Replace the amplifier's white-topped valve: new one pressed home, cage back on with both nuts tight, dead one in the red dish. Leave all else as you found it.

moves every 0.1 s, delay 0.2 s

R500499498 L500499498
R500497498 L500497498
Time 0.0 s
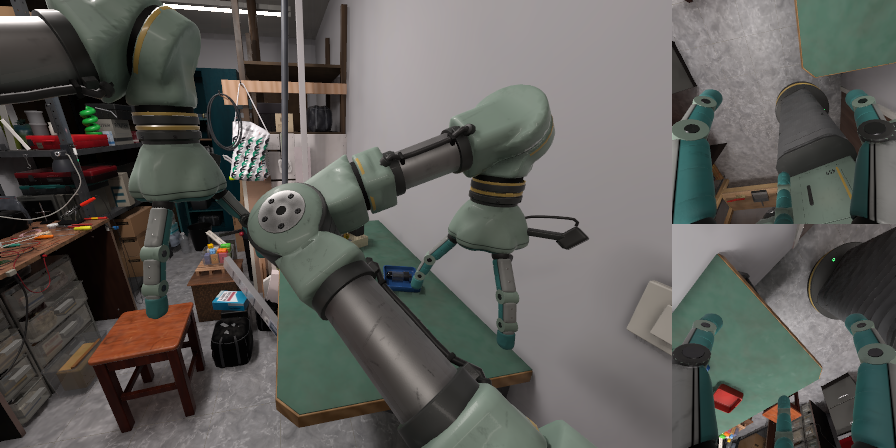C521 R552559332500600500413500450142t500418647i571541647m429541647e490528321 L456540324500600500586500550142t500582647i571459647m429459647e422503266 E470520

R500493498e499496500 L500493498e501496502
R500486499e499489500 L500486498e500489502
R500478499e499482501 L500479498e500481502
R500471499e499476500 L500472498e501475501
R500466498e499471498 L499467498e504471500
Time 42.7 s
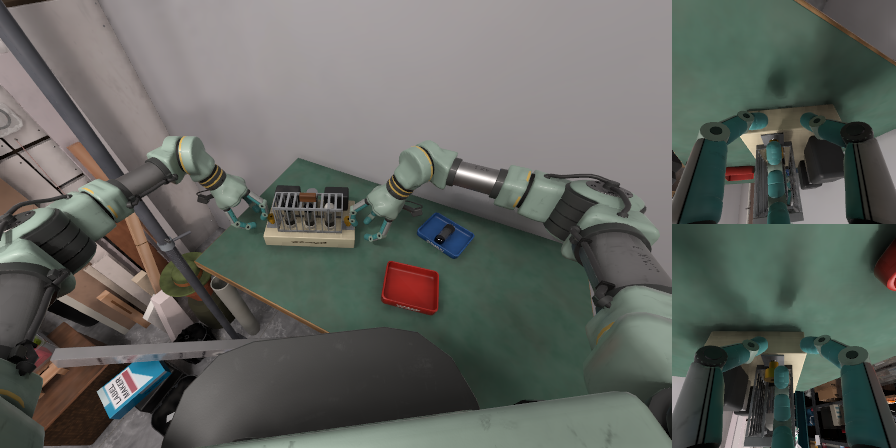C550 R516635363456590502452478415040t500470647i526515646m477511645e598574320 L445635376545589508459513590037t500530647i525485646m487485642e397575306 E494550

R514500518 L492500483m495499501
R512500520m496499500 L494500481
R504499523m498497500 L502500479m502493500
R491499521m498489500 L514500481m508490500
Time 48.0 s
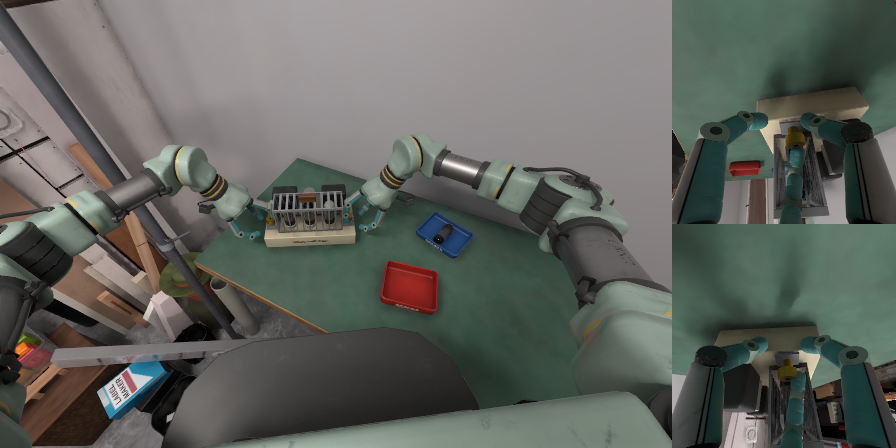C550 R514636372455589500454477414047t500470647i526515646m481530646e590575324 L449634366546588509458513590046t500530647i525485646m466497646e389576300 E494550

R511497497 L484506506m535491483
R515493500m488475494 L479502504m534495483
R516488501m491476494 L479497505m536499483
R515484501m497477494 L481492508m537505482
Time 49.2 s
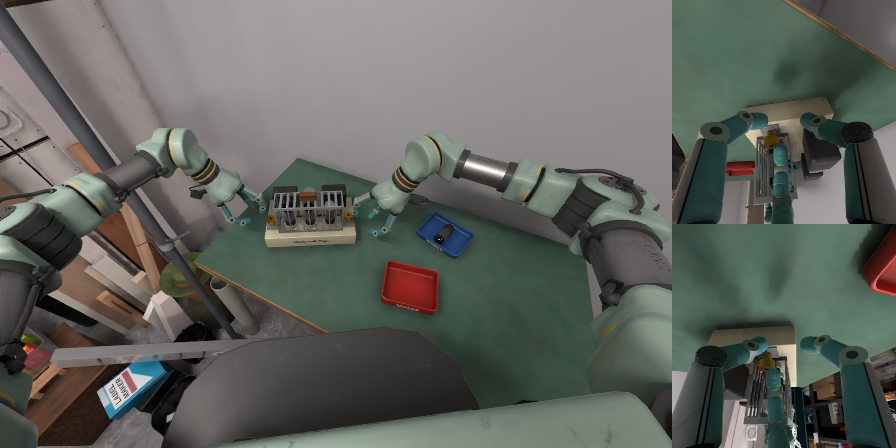C550 R520630365456590502452478415043t500470647i526515646m473509646e600572319 L442630374544589508458513590043t500530647i525485646m476484646e393571304 E494550

hold
hold
R505506505500497500500 L500503500498499500500
R508512509500494500500 L498506499496497500500
R511516512500492500500 L495511498493495500500
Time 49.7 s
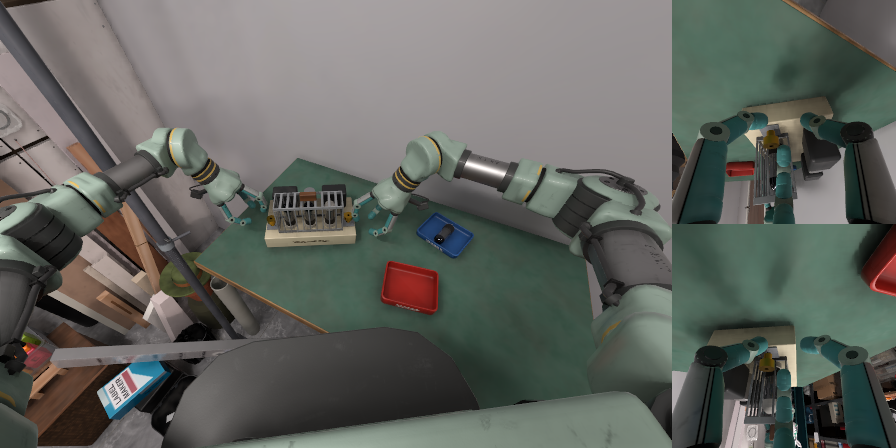C550 R520630365456590502452478415043t500470647i526515646m475515646e600572319 L442630374544589508458512590043t500530647i525485646m474485647e393571304 E494550

R509516511500493500500 L494514497492493500500
R496512501500495500500 L494514497492494500500
R482507493 L498511499494495500500
R479503498 L511507507
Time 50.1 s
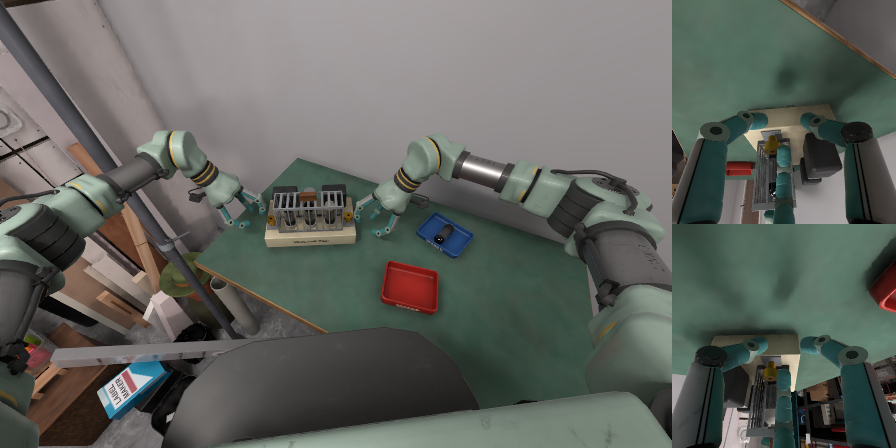C550 R522634367456590499458478412043t500470647i526515646m475515646e598573320 L440633373544590505454518587043t500530647i525485646m474485647e393572304 E494550

R486501510 L524504513
R502501519 L526502505
R512501520 L518500492
R511500522 L501500484
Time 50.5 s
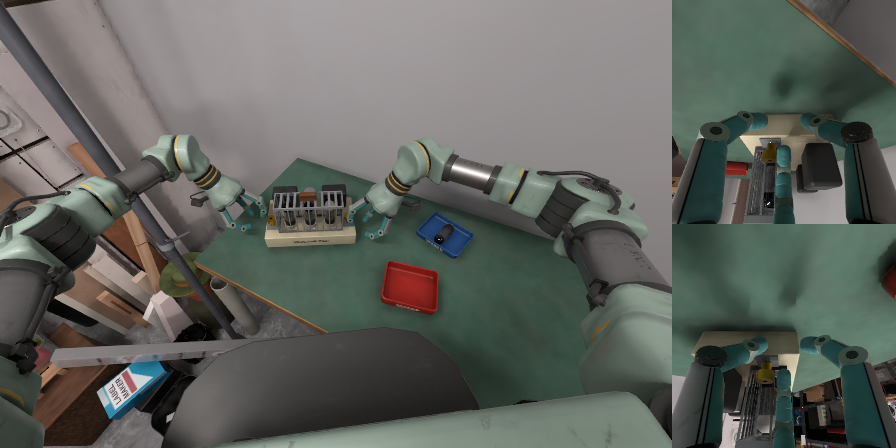C550 R517636367456590498460478411043t500470647i526515646m475515646e595574322 L442636374544590502451522584043t500530647i525485646m474485647e397573306 E494550

R503500524m498496500 L491500482
R489500520m497495500 L492500481
R481501514m493496502 L502500479499500500500m502496500
R488502514m489498503 L516500483
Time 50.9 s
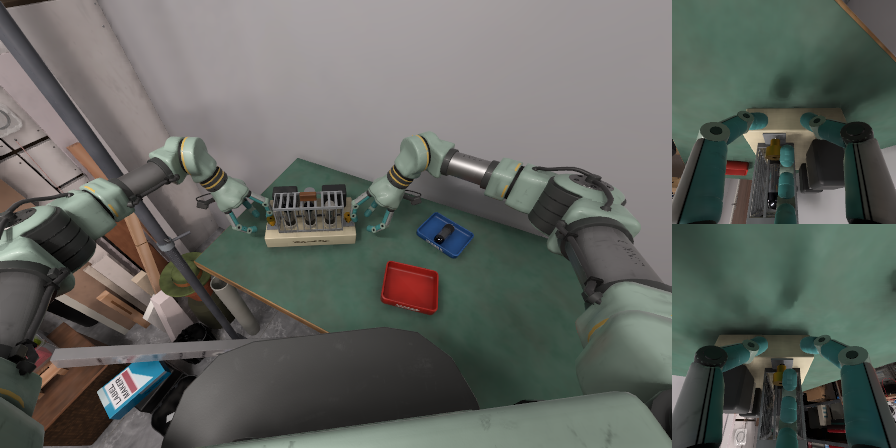C550 R519635374456590498460478411041t500470647i526515646m482519644e591573324 L443636370544590503450522584044t500530647i525485646m471491646e393574303 E494550

R501502517m485500505 L524501488m500493501
R518502510m486504504 L516502486m496489503
R528500497m496502501 L502503482m491486505
R525500478m503502499 L485503491m487487506
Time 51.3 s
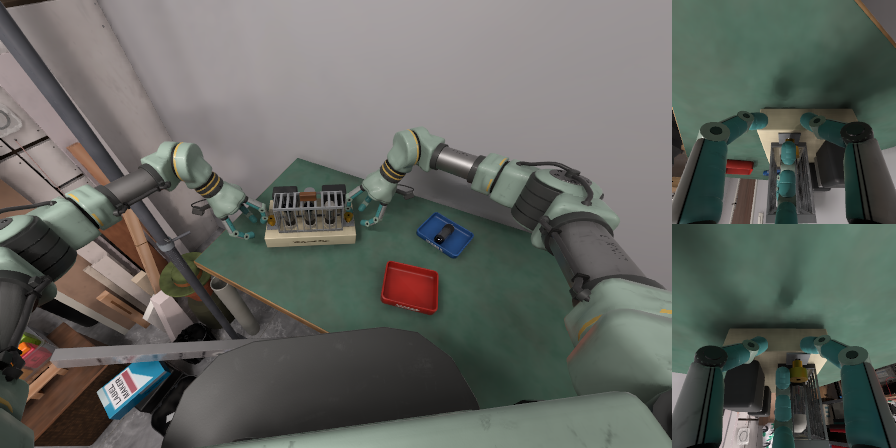C550 R515636377456590498460478411042t500470647i526515646m475512646e586573326 L445635365544590503450522584036t500530647i525485646m482495642e390574301 E494550

R514500465 L475500505m496497501
R496500462 L480500525m500503500
R482501469 L490499537
R480501488 L509500540
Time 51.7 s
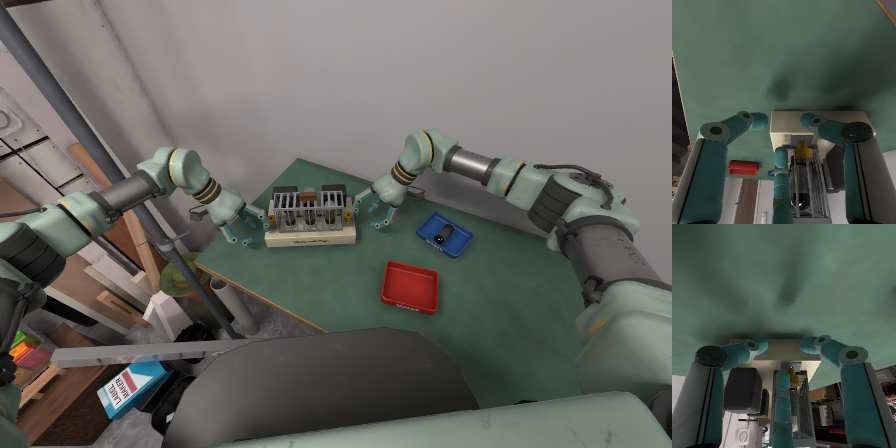C550 R522636373456590498460479411044t500470647i526515646m472515647e594573323 L443636362544590502450522584047t500530647i525485646m472480648e387575298 E494550

R487501507 L521499534m501502499
R502500517 L524499514
R512500520 L516500495
R511500522 L501500485
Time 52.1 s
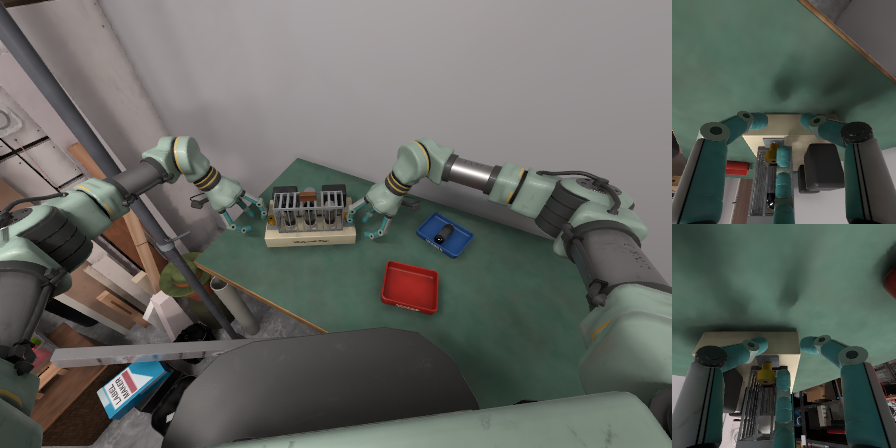C550 R516636368456590498460479411044t500470647i526515646m474515646e593574322 L443636374545589502451523584044t500530647i525485646m474485647e398573307 E494550

R503500524m499496500 L491500483
R489500520 L493500481
R481500514 L502501478m502496500
R488502515m489497503 L516501483m502495501
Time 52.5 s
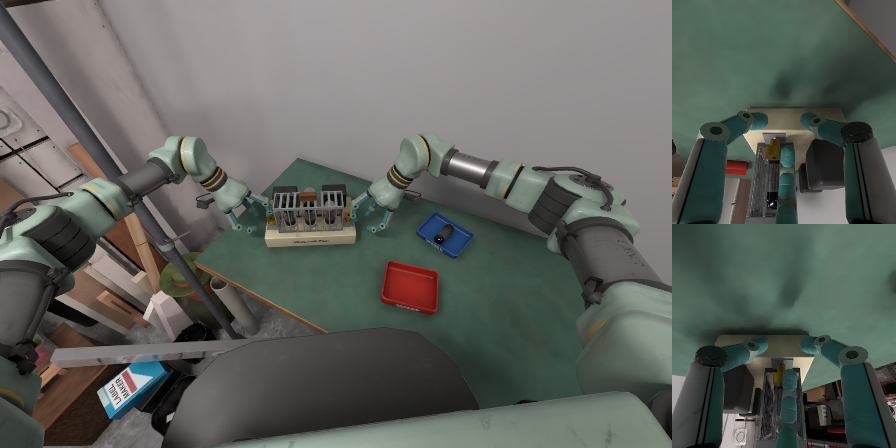C550 R519636372456590497461478411042t500470647i526515646m481520645e592573323 L444636371544590503450522584044t500530647i525485646m471490646e395574305 E494550

R501502517m484500505 L524501488m500492502
R519502510m486504504 L516502486m497489504
R528500497m496502501 L503503481m491485506
R525500478m502502499 L487504489m487483506
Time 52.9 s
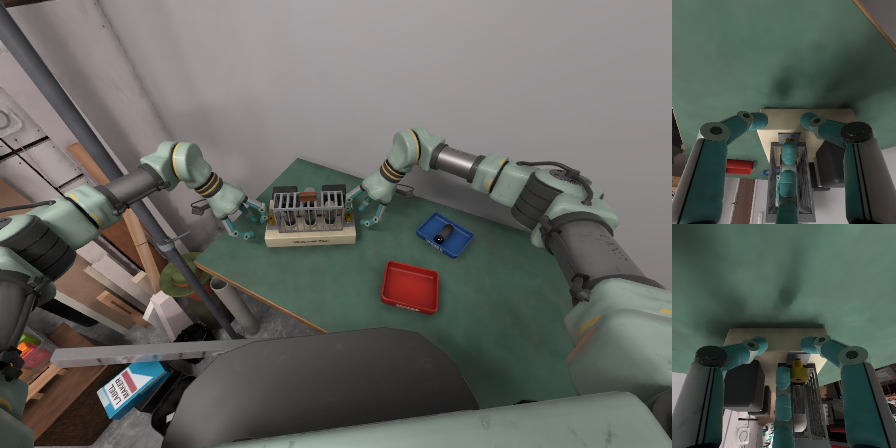C550 R515636378456590498460478411042t500470647i526515646m475512646e586573326 L445635366544590503449522583037t500530647i525485646m481496642e390574301 E494550

R513500465m504502499 L476501505m495495501
R496500462 L480500525m500502499
R482501468m502500500 L490499538m501505499
R480501488 L509499540m501504499
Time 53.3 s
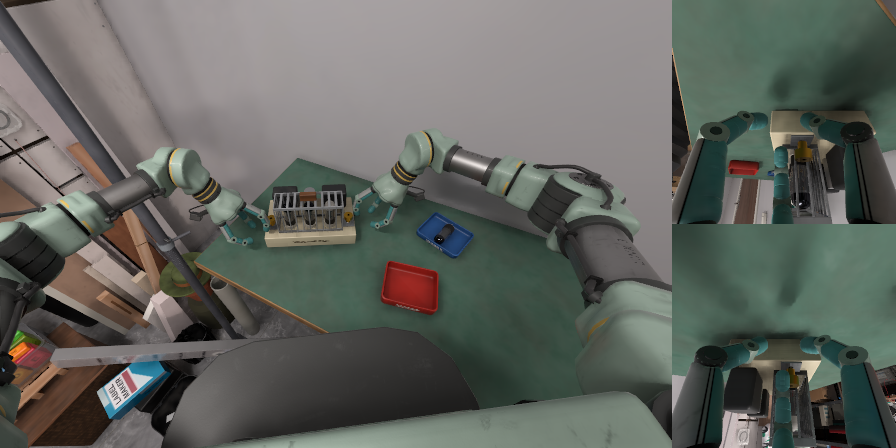C550 R522635372456590498460479411044t500470647i526515646m473515647e596573321 L442636362544590502450522584046t500530647i525485646m473480648e388574299 E494550

R487501507 L522499533
R502500518 L524499514
R512500520 L516500495
R511499522 L501500485
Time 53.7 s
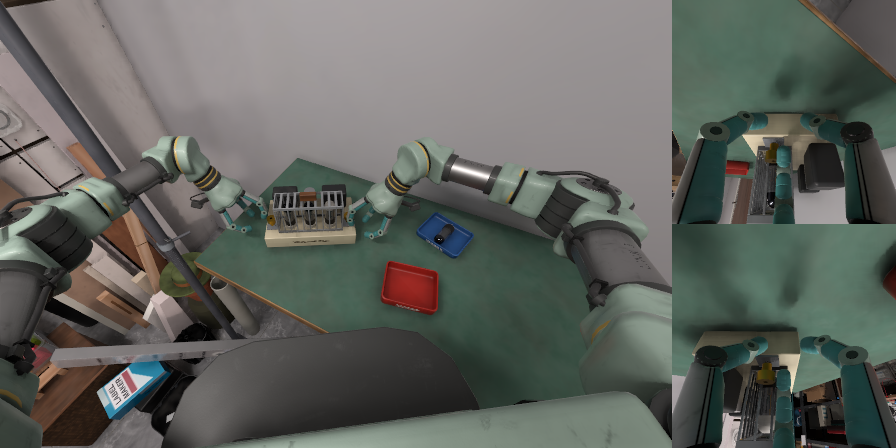C550 R517636367456590498460479411044t500470647i526515646m474515647e595574322 L442636373545589502451523584044t500530647i525485646m474485647e396573306 E494550

R503499524m499496500 L491500483
R489500519 L493500481
R481501513m493495501 L501500479m503497500
R488502514m488497503 L515501482m503495501
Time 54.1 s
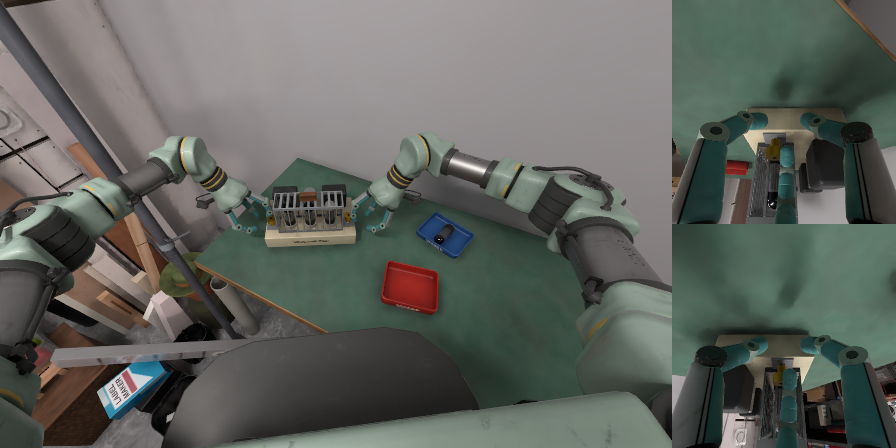C550 R519635373456590497460478411042t500470647i526515646m481520645e592573323 L444636371544590503450522584044t500530647i525485646m471490646e395574305 E494550

R500503519m483500505 L523501488m501492502
R509502519m487502503 L516502486m497489503
R510500514m498501500 L505503481m492486505
Rm503502499 L496502483m488487505
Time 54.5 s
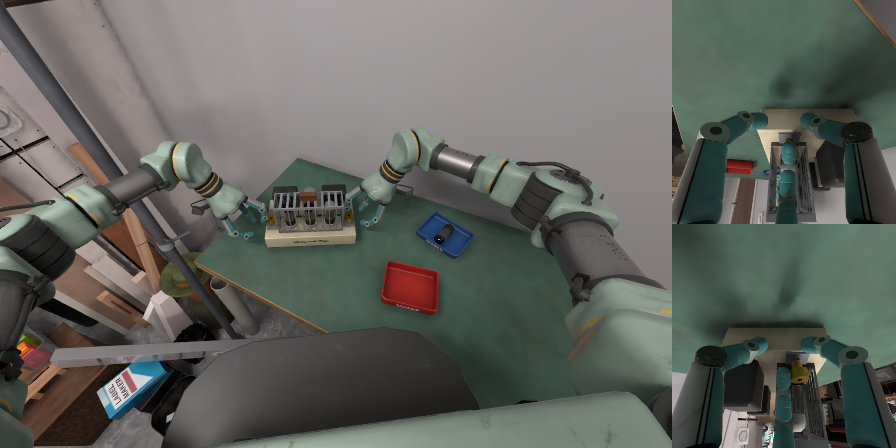C550 R515636377456590498460478411043t500470647i526515646m474513646e586573326 L445635365544590503449522583037t500530647i525485646m481495643e390574301 E494550

Lm496497501
Rm503501500 L498500496m500503499
hold
hold
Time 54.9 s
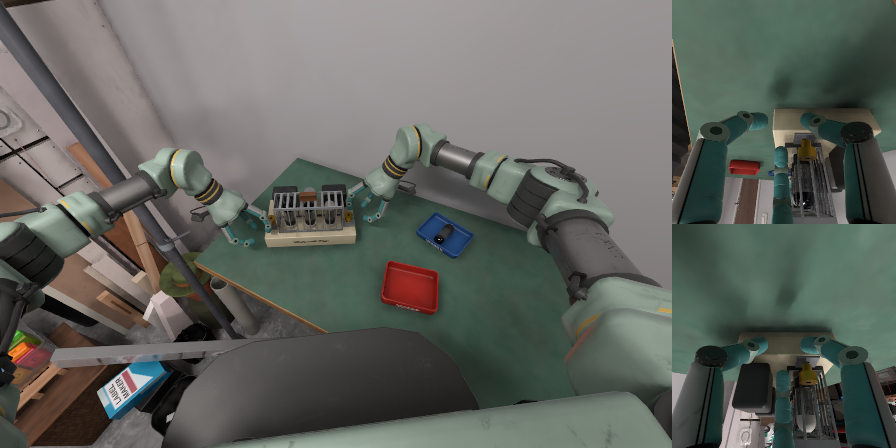C550 R517635380456590498460478411044t500470647i526515646m473515646e585573327 L445636360544590503450522584046t500530647i525485646m473481648e386575298 E494550

hold
R512501494 L491500508
R520501485 L482499517
R522501472 L482499530
